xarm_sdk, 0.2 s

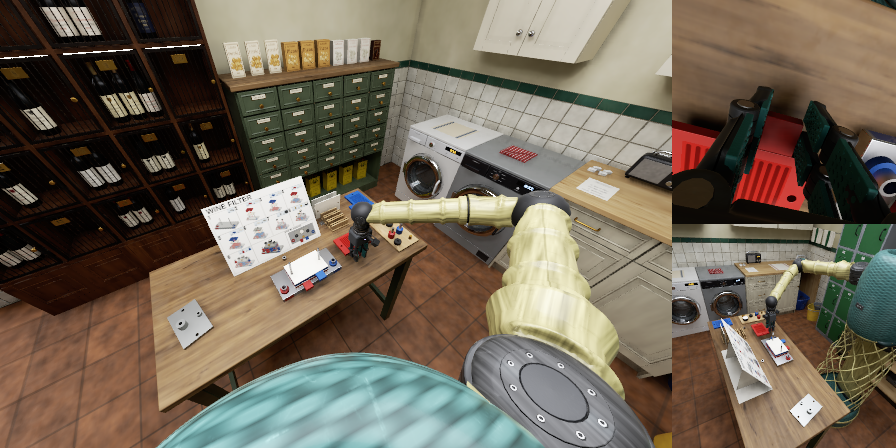R 645 -350 47, 0 0 -100, -18 98 0, 31. Base. Camera 126 -33 817, 66 -27 -70, -38 -92 0
arm.set_servo_cartesian([644.5, -350.0, 47.0, 179.8, 0.1, -169.3])
arm.set_gripper_position(236)
base.move(0.0, 0.0, 0.0)

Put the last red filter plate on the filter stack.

arm.set_servo_cartesian([640.5, -334.4, 89.5, 179.9, 0.3, -169.3])
arm.set_gripper_position(162)
base.move(0.1, 0.0, 0.0)
